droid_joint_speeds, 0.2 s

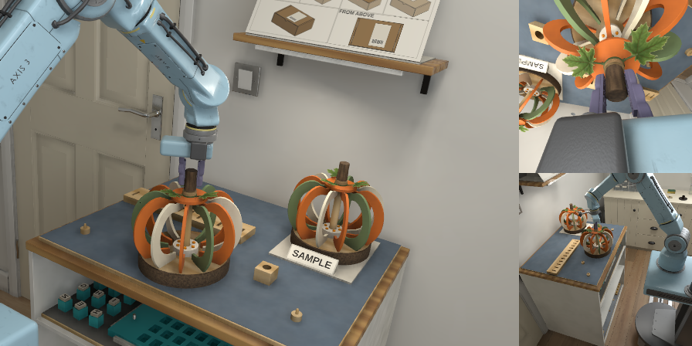R joints 11 33 -2 96 -15 59 119, 577 -113 215, 0 0 -100, -53 85 0, 25. Torso joints 592. Base. Camera -264 -664 610, 85 41 -34, 47 -87 12

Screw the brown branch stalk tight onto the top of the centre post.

[-0.10, 0.00, -0.17, 0.01, 0.12, -0.01, 0.52, 0.73, 0.000, 0.000, 0.000, 0.00]
